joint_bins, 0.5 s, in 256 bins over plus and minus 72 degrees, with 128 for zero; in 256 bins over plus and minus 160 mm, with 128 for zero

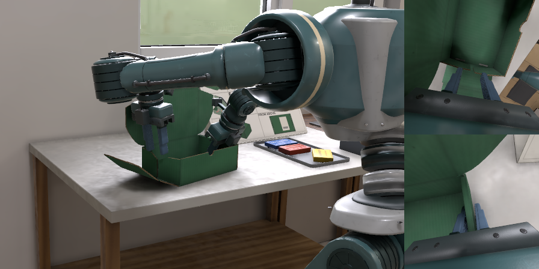R joints 74 31 -100 99 39 -68 78, 537 -106 26, 55 -1 -84, 7 -100 6, 16. L joints 78 34 -85 87 86 -80 -34, 507 126 90, 0 -17 -99, -100 -7 1, 42. Torso joints 329. Base. Camera -579 1004 465, 70 -67 -23, -69 -73 3

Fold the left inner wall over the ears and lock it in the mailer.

128 129 129 129 128 129 129 28 131 147 135 133 140 124 163 106 129 128 128 128
